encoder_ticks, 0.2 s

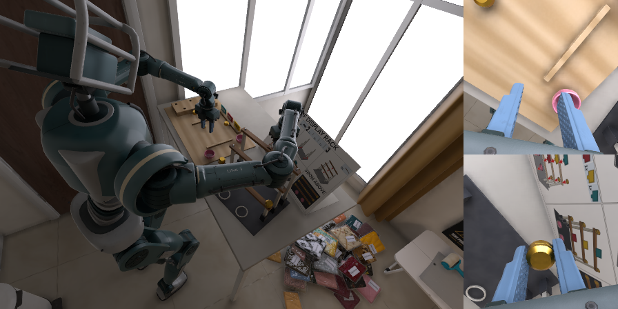R joints 85 36 -84 63 85 -91 -33, 588 -273 167, 0 0 -100, 87 -49 0, 28. L joints 91 22 -101 89 -89 79 -108, 480 63 128, 0 0 -100, 10 -100 0, 39. Torso joints 398. Base. Camera -88 -546 869, 53 41 -74, 68 -73 8
3013,2454,1095,2767,3015,1013,1668,28,3082,2297,894,3058,1038,2945,821,39,398,0,0,2048

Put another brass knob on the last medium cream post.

3013,2454,1095,2767,3015,1013,1668,1,3072,2338,889,3032,1035,2937,863,39,398,0,0,2048
